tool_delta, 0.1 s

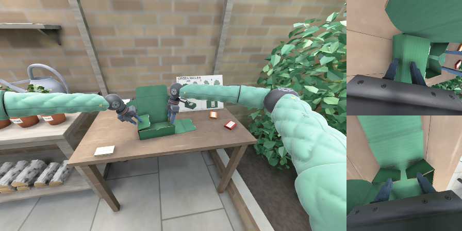R -16 499 684, -18 98 -6, 27 -1 -96, 65. L -235 488 633, 41 86 30, 89 -45 8, 33. Base. Head -9 34. Camera 1384, 0 57 82, 100 0 0

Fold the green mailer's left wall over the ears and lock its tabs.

R504502516499502500502 L501499506490492492511 B500500500 E500500
